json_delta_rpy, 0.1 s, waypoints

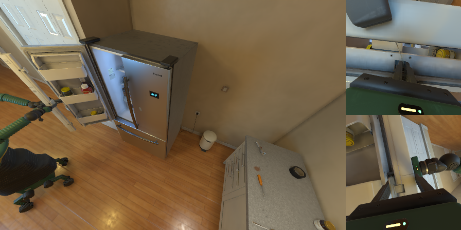R 681 -26 1250, 39 86 -34, -91 41 0, 72. L 783 40 1217, 95 -33 0, 4 10 -99, 9. Base. Camera 1015 -1462 2131, 49 49 -72, 76 -64 8

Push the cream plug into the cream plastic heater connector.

{"right": {"position": {"x": -0.2, "y": 0.6, "z": 2.7}, "rotation": {"roll": 0.4, "pitch": 0.1, "yaw": -0.7}, "grip": 0.57}, "left": {"position": {"x": -0.5, "y": 2.5, "z": -2.0}, "rotation": {"roll": -0.2, "pitch": 0.1, "yaw": 0.0}, "grip": 0.00}, "base": {"forward": 0.0, "left": -0.7, "turn_left": 0.0}}
